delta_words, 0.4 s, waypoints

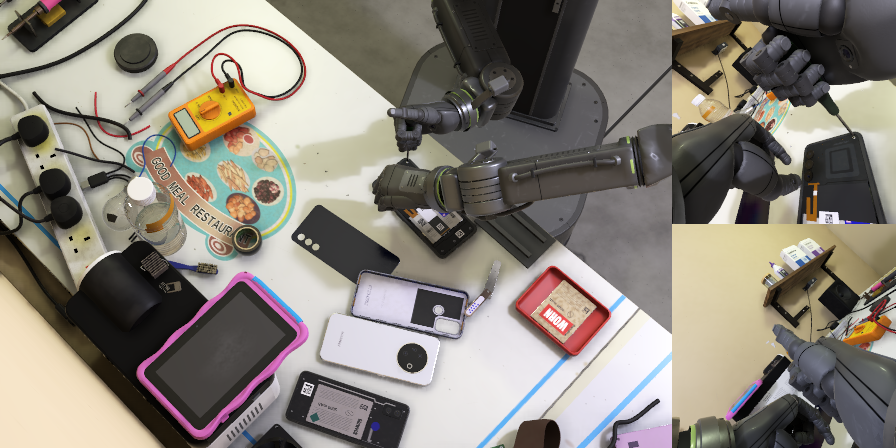R 57 1250 631, -34 -9 -94, -92 -15 35, 0, tips 59 78 67, 19 36 49, 5 34 43, -10 33 39, -23 30 41. L 45 1342 611, -19 98 7, 92 21 -33, 6, tips 12 -26 105, 13 -52 105, 5 -37 62, -8 -34 56, -18 -33 50. Base. Camera 1380, -3 92 39, 100 3 0

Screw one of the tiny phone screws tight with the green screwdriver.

R left 3 up 6 near 1 cw 2t495503500i499501498m500502501r500502500l500501499 L right 0 open 1t500500499i500499500m500500501r500500501l500500500 B500500500
